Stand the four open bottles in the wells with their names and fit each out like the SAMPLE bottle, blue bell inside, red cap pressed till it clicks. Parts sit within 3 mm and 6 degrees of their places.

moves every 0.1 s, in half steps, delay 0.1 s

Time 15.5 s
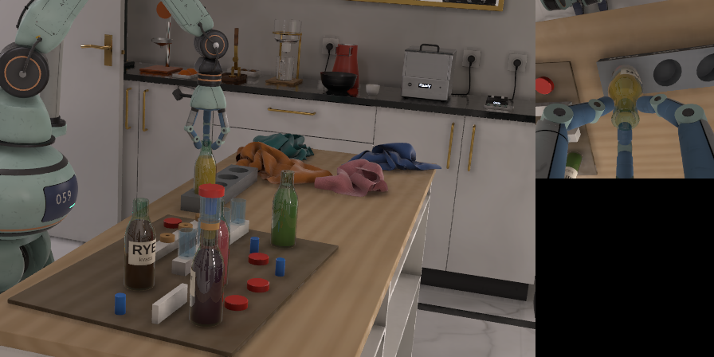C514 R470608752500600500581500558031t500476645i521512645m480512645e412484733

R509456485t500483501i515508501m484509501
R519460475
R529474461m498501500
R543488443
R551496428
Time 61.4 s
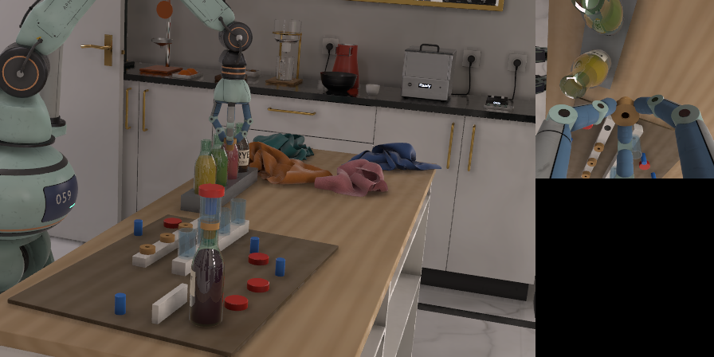C514 R486602749500600499588500452024t500481646i518510645m482511646e417487731

R516484606i480491490
R514486606500496500500
R512486606
R509486607502496498500
R507486607
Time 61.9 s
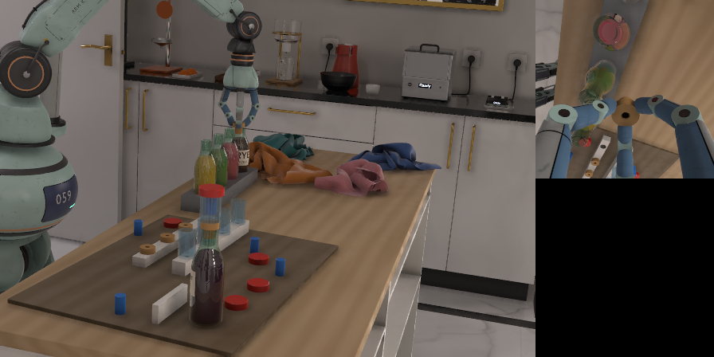C514 R490597778500600499589500455024t500481646i518510645m482511646e421492743

R505488607502496500500
R501492606
R499494606500498500500
R498496591500498498500
R498498577502496498500t500515493m521487488
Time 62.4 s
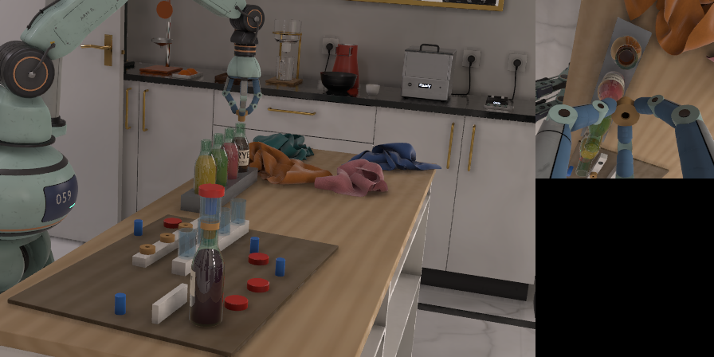C514 R490594806500600499590500457024t500481646i518510645m482511646e424501758

R498504555
R498508534
R499504518
Ri481491490
Rm521488488
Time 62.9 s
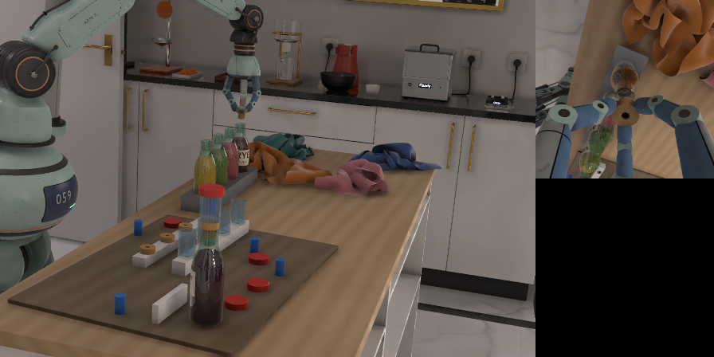C514 R490595817500600500591500459024t500481646i517511645m482510646e425507765

Rt500514493i482492491
R500502500
R500506502498500502500
R499510504495500503500
R499510504
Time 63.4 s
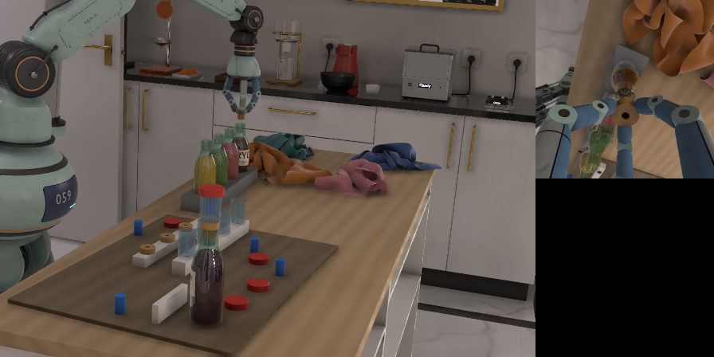C514 R489596818499600499591500459024t500481646i517511645m482510646e425507765

R500510500t500515493m522488487
R500512498
R500512498
R500514500
R500516500
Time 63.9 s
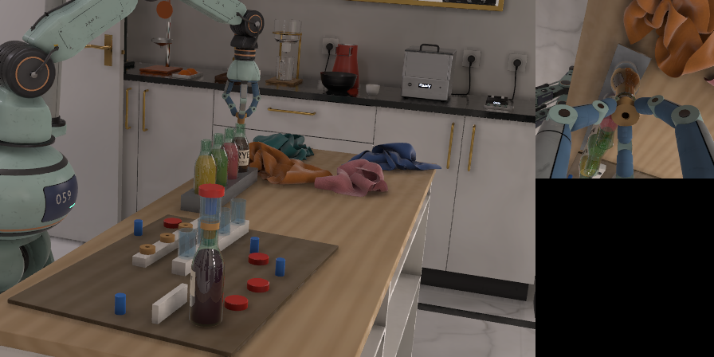C514 R490599818499600498591500459024t500481646i517511645m482511646e426509766

R500516500
R500516500
R500512500
R500508500
hold
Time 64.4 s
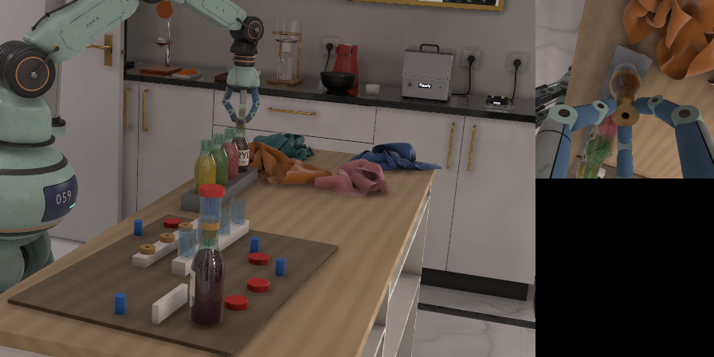C514 R489603818499600498591500459024t500481646i517511645m482511646e427511767

hold
Rt500511495i486494493m516491491
Rt500504499i495498499m506497498
Rt500499500i501500500m499500500
R500500500t500497500i503501500m498501500
R500494498t500495500i504502500m496502500
R499484494t500481500i515509500m485509500
R497472481t500476500i520511500m480512499
R492466464t500481501i516509501m484509500
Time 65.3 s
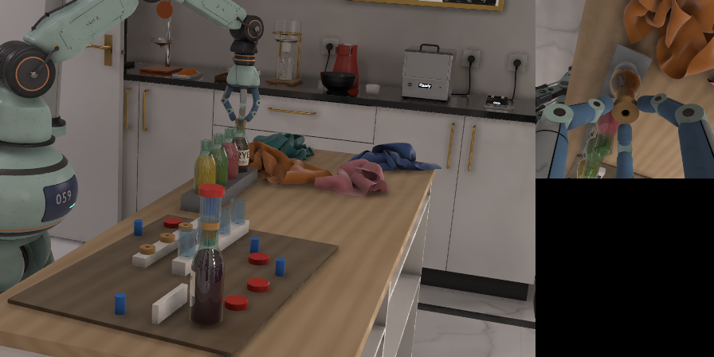C514 R489602817499600498591500459037t500474646i523514646m477514647e426510766

R489474439t500491500
R486488418
R483498403
R480502395
R481504391
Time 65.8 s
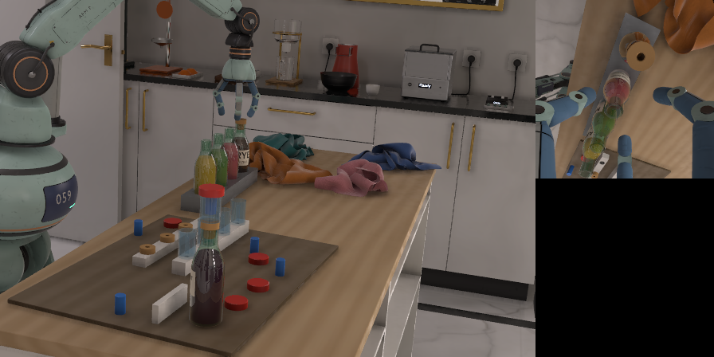C514 R486596799499600499591500459073t500455646i539522647m461523647e421498755

R481506391
R481506391
R481504393
R481504391500500500500
R481504393
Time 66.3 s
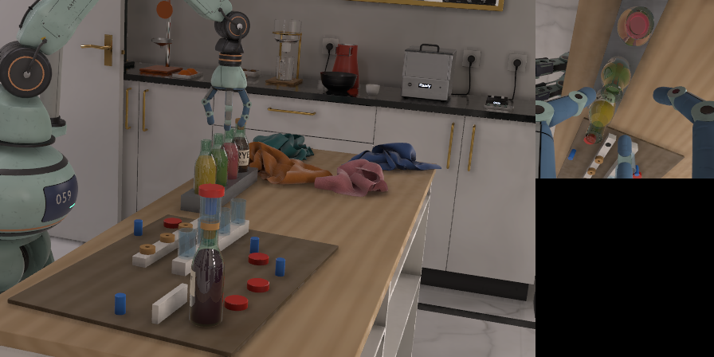C514 R481598769499600499591500459074t500455646i539522647m461523647e415487740

R481506393
R482510395
R481520399
R483534401
R484546408500500500500
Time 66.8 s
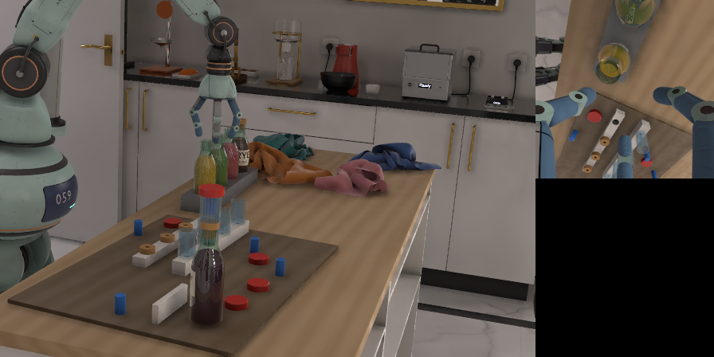C514 R476601740500600500591500459074t500455646i539522647m461523647e410482727

R484554406
R484556408
R484556408
R484556408
R484554408
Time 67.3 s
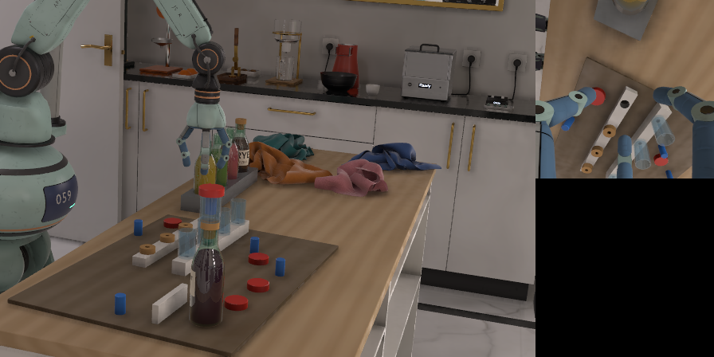C514 R471615714500600500591500458074t500455646i539522647m461523647e415486717

R484556406500500500500
R484554410
R486548420
R488540433
R492528452
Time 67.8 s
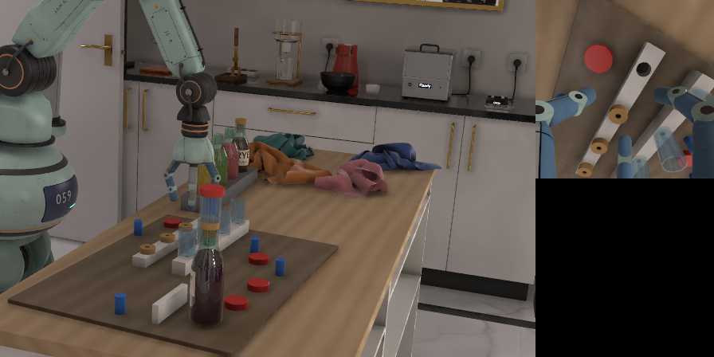C514 R467630690499600501591501459074t500455646i539522647m461523647e422493703

R495518469
R497510485
hold
hold
hold
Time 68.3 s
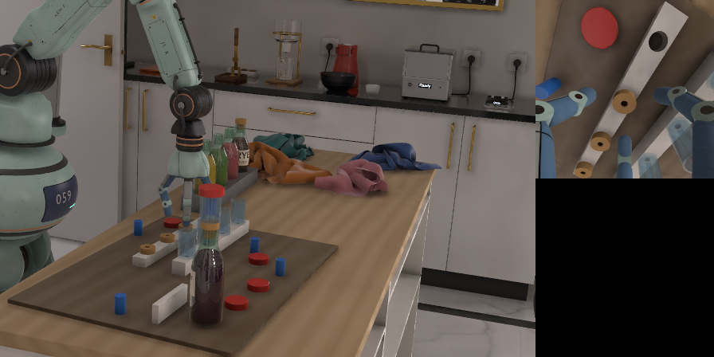C514 R466634682500600500591500459074t500455646i539522647m461523647e424497698

hold
R500512500t500506500i495497500m505497500
R500524500t500512500i489494500m510494500
R500526500t500512500m510494500
R500520500t500512500i489494500m511494500
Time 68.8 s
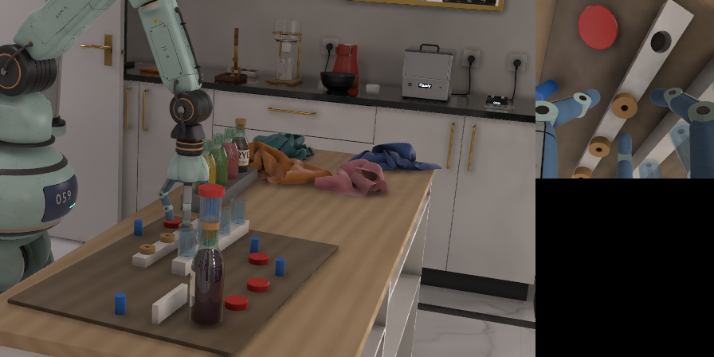C514 R466638682500600500591500458060t500463647i533519647m466519647e426498698

R500512500t500512500i489493500m511494500
Rt500512500i489493500m511494500
R500502498t500503499i495497498m504498498
Rt500513495i482490491m517490492
R500500500t500524488i471483481m529483482
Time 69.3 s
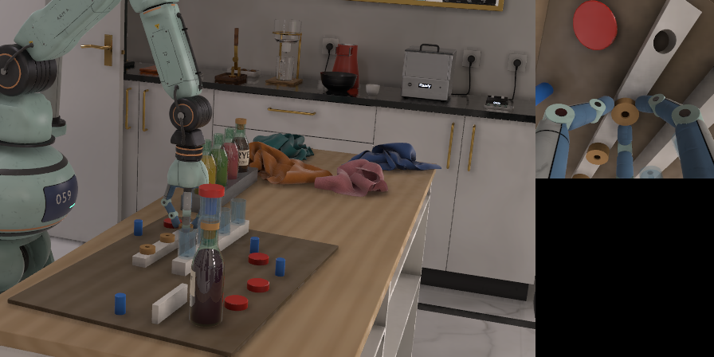C514 R466640682500600500591500458030t500477646i519511646m479512646e428500697

Rt500527485i468482477m532481478
Rt500526486i469483478
Rm532481477
Rt500526485i468483477m533481476
R500492500t500527484i467483476m533480475
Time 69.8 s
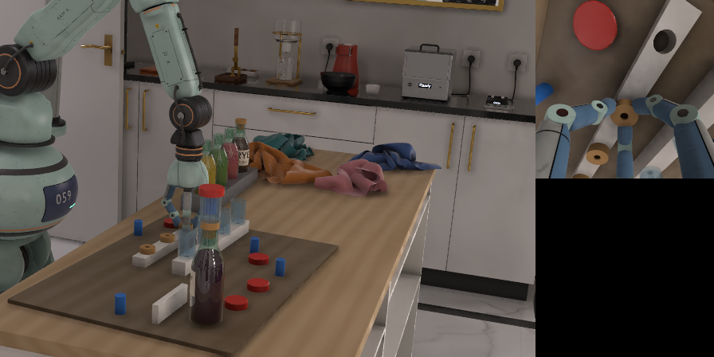C514 R466640682500600500591500458023t500481645i516508644m482511645e428500697

R500482500i466483475m534480474
R499464504i466483474
R502452511t500528484
R505448529
R505452550
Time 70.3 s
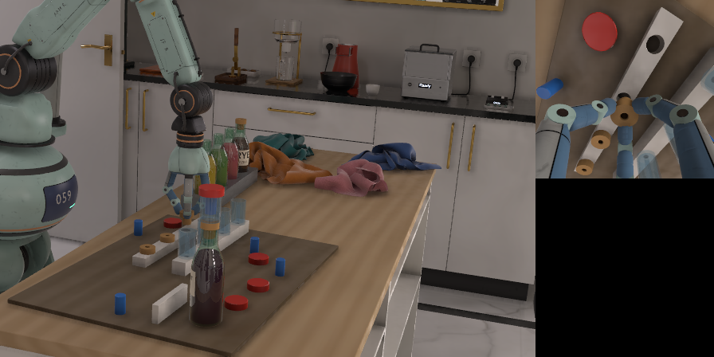C514 R466631683500600500591500458023t500481645i516508645m482511645e423495699

R510450571t500526484i466484475m533479475
R514450582
R514450590t500525485i467484476m532480476
R514450592
R514450590
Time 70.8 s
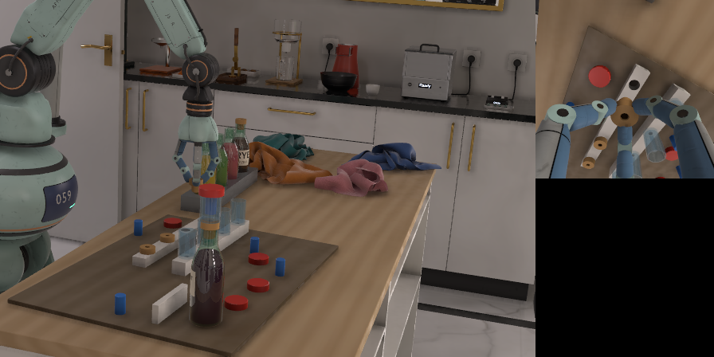C514 R469617705500600499591500458023t500481645i516509645m482511645e416487712

R516448592
R514450590
R514448590
R514448592
R516450594
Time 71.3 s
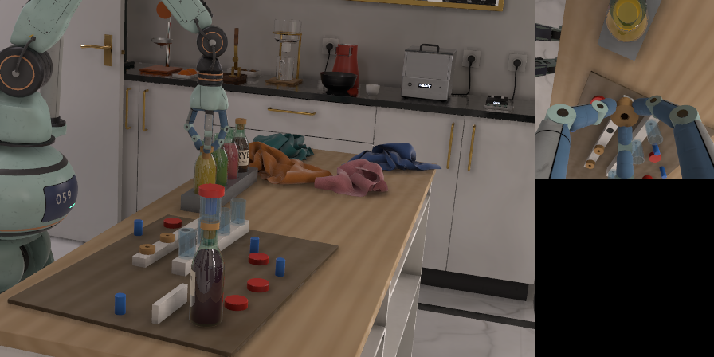C514 R473603730500600499591500459023t500481645i516509645m482511645e409482723

R516462594t500525486i468484477m533480475
R517472599
R517484600500500500500
R518492603
R518498605502500498500
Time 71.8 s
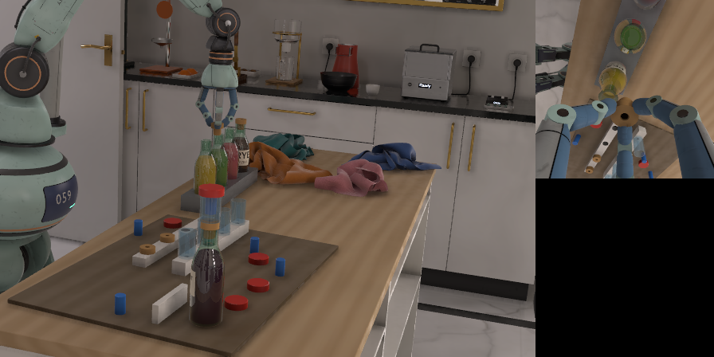C514 R477595757500600499591500459023t500481645i516509645m482511645e409482732

R518498605
R516498604
R517498600i468485478m533481476
R514500590
R513502573
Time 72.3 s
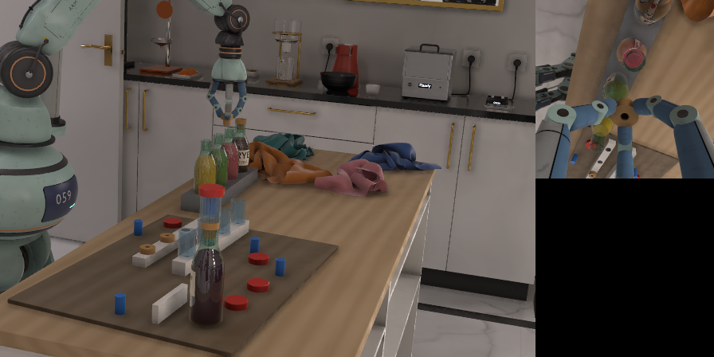C514 R482594785500600499591500459023t500481645i516509645m482511645e415489745

R509504552
R506508536
R503506517
Rt500524487i468486478m532481477
hold
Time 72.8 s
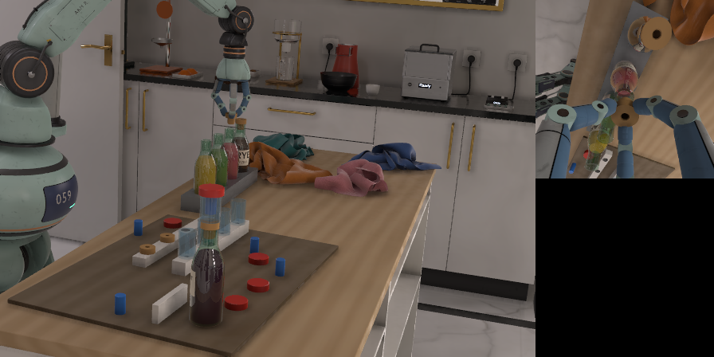C514 R483595796500600500591500459023t500481645i516509645m482511645e419494752

hold
R500504502498500502500
R497508504493500505500t500522488i469486479m531481478
R499510504
R500510502i470486480m531482478
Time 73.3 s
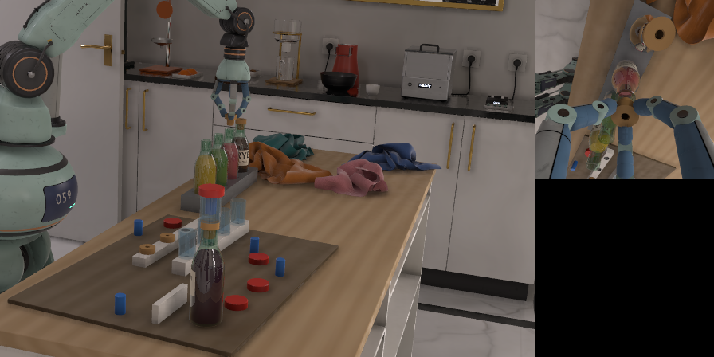C514 R483597796498600497591501459023t500481645i516510645m481511645e419495753

R500512500
R500512500
R500514500
R500516500
R500518500
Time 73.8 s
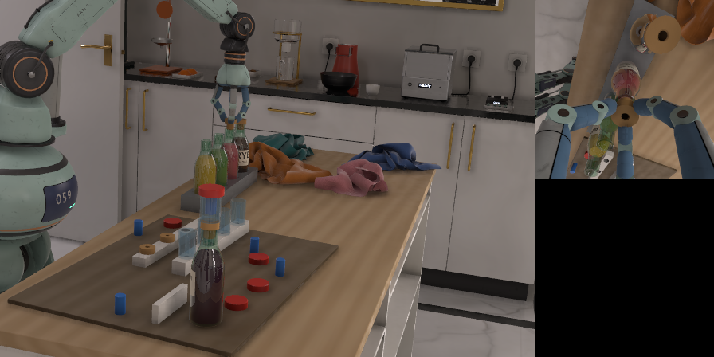C514 R483600796498600497591501459023t500481645i516510645m482511645e421497754

R500516500
R500512500
R500508500
hold
hold
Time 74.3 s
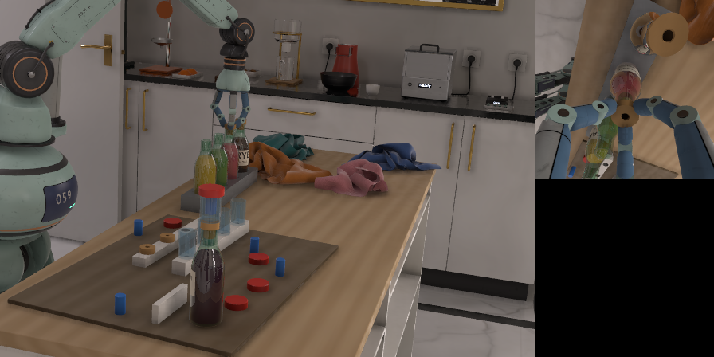C514 R483603796498600497591501459023t500481645i516510645m482511645e422498755

R500502500t500516492i477490487m524486486
R500502500500498500500t500506498i491496497m509495497
Rt500499500i501500500m499500500
R500500500500500500500t500497500i502501500m498501500
R500494498t500495500i504502500m496502500
R499486494t500481500i517509500m485509500
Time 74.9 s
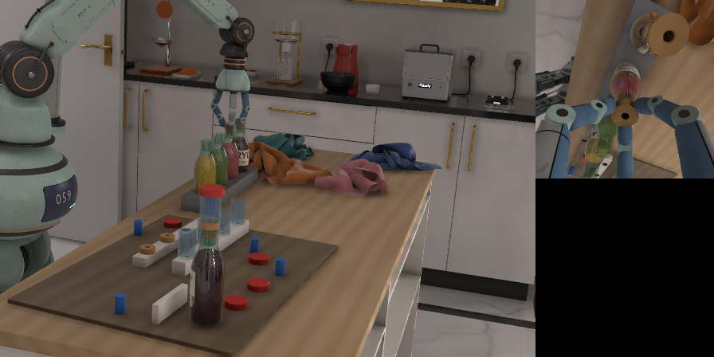C514 R483603796498600497591501459028t500479645i518511646m480512646e422498755

R495472481t500476501i522513500m479512500
R492464466t500481501i518510501m484509501
R488474443m492504500
R485488422
R484498406
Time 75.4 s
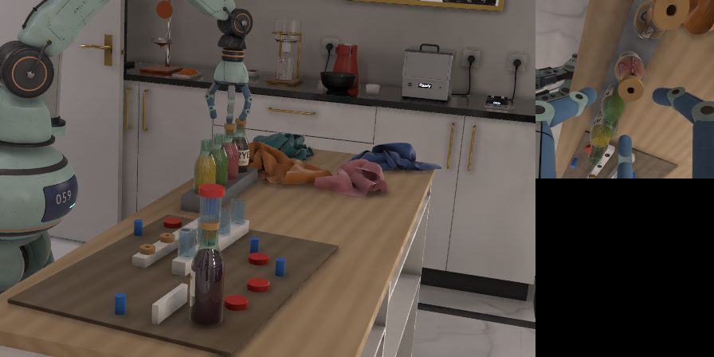C514 R481597789498600497591501459073t500455646i538523647m461523647e418492749

R481504399
R480508395500500500500
R480508395
R480510395500500500500
R480512395
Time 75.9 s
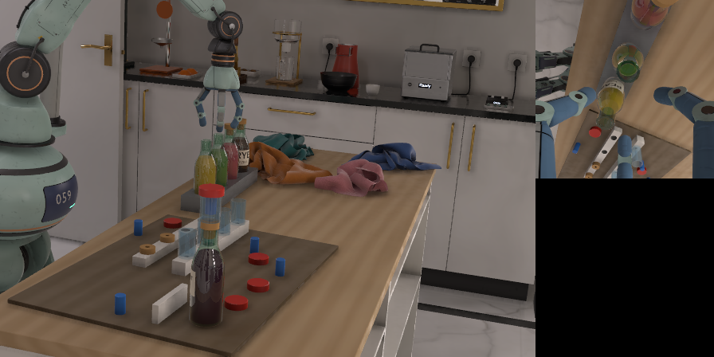C514 R477598761499600498591501459074t500455647i539523647m461523646e412484736

R480518397
R481526399
R481534401500500500500
R481540401
R483542403
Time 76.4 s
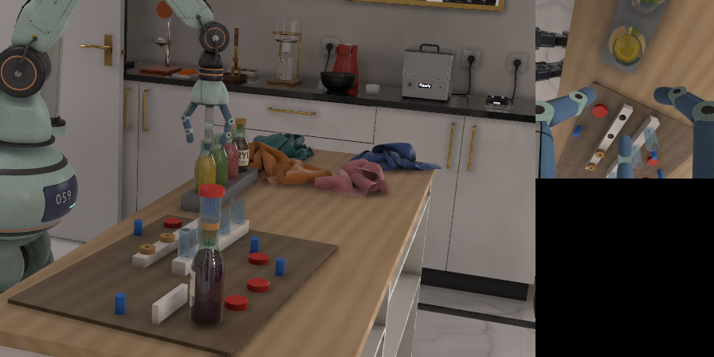C514 R471604733499600499591501459074t500455647i539523647m461523646e409482725

R483542403
R483542403
R481542401500500500500
R483540403
R481542403
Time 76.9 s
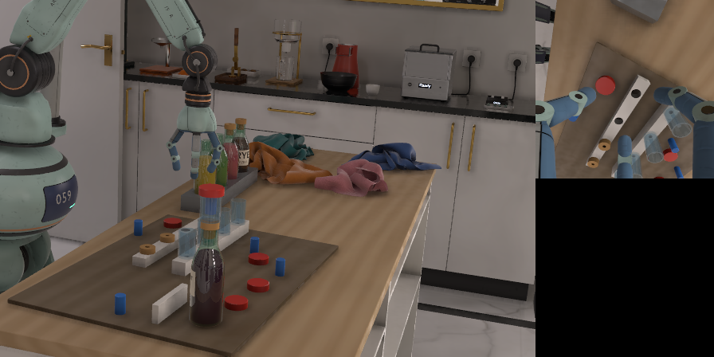C514 R466615706499600500591501459074t500455647i539523647m461523646e413485714

R481542403498500498500
R483542403
R482540405
R482540405500502500500
R486534418
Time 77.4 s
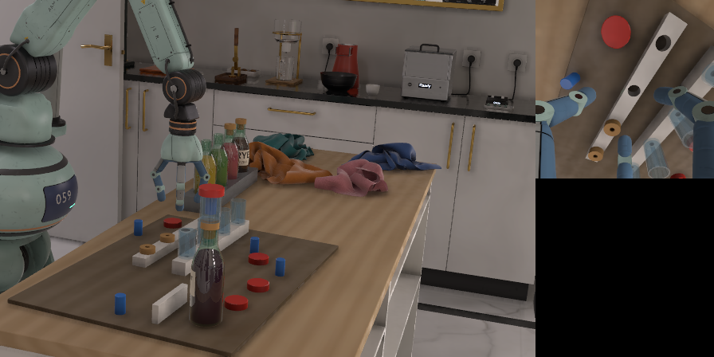C514 R461627679500600500591500459074t500455647i539523647m461523646e418491699

R486530428
R491520450
R494514466
R499506486
R501502496
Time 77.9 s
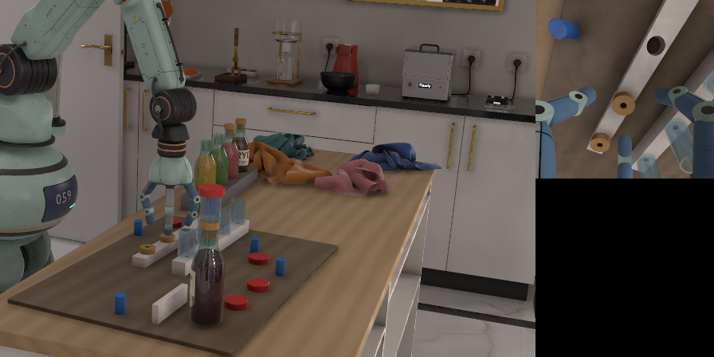C514 R458634663500600500591500458074t500455647i539523647m461523646e420497688

hold
hold
hold
hold
R498512500t500512500i490494500m510494500
R498526500
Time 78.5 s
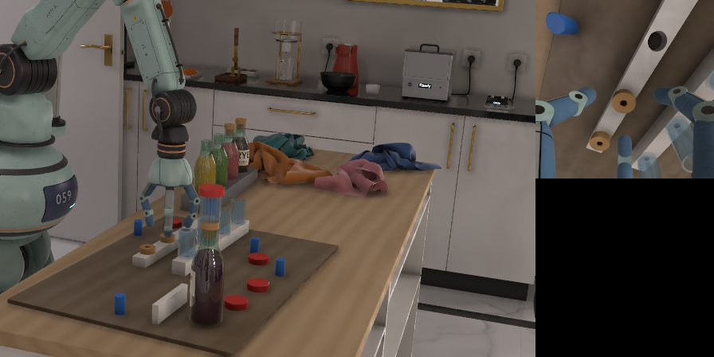C514 R458634662500600500591500459074t500455647i539523647m461523646e420497688

R498528500t500512500i490494500m510494500
R500520500t500512500i489493500m510494500
R500512500t500512500i489494500m510494500
R500506500t500511500i489494500m510494500
Rt500505500i495497500m504498500
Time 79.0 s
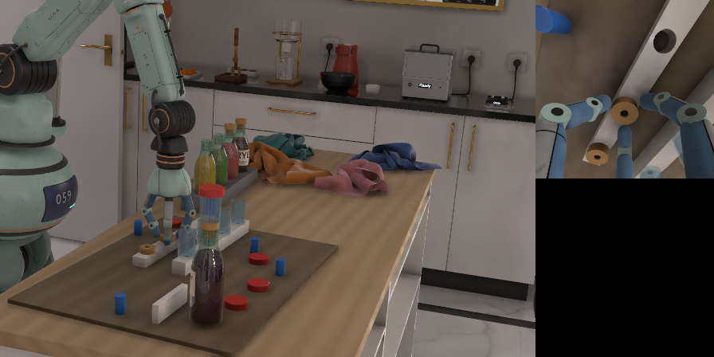C514 R458640662500600500591500458036t500475647i523513647m476514647e423501686

Rt500503500i496497500m504498500
Rt500503499i496498499m503498499
Rt500510496i488493494m512493495
Rt500517492i480488488m519489489
Rm519489489
R500498500t500514493i483490490m517490490
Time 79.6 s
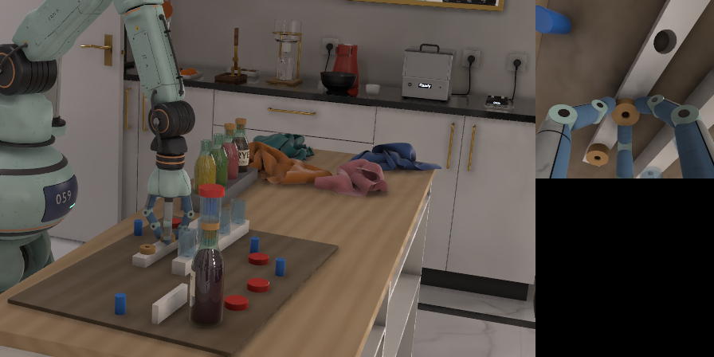C514 R458640662500600500591500458025t500480646i518510646m482511646e423501686

R500492500t500514493
R500482502t500515493i481490490m518489490
R499466504t500516492i480490489m519488489
R500454510i479489488m520488488
R505452527
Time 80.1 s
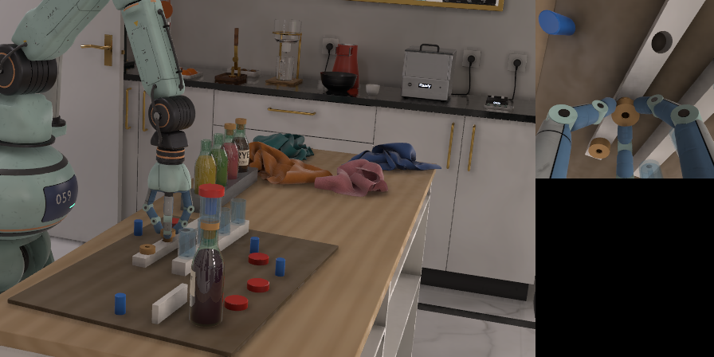C514 R458636662500600500591500458024t500481646i518510645m482511646e421498687

R508458546i480489489
R512462567
R514462582
R516460592
R516460594
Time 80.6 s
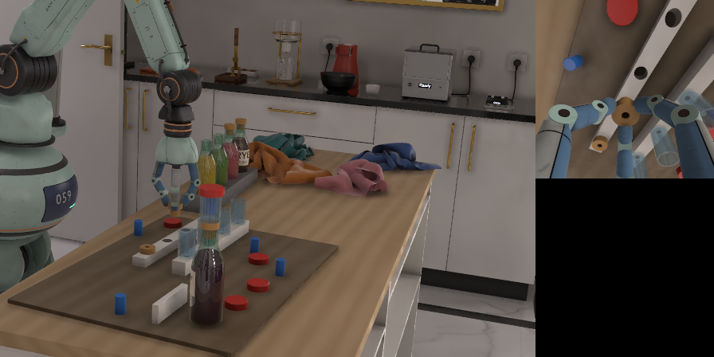C514 R460624677500600499591500458024t500481646i518510645m482511646e416489699

R516460594
R516460594
R518460595t500516492i479490489m520487488
R516460594
R518460595
